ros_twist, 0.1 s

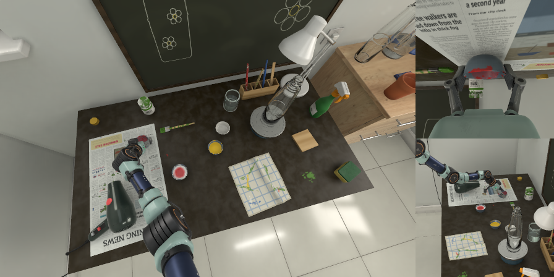R 603 251 26, 63 -1 -78, 1 100 0, 73. Base. Camera 254 -13 784, 35 -8 -93, -23 -97 0

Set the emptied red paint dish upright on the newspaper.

twist: {linear: {x: 0.006, y: -0.003, z: -0.023}, angular: {x: -0.02, y: -0.02, z: 0.09}}
gripper: {position: 0.064}
cmd_vel: {linear: {x: 0.000, y: 0.000}, angular: {z: 0.00}}
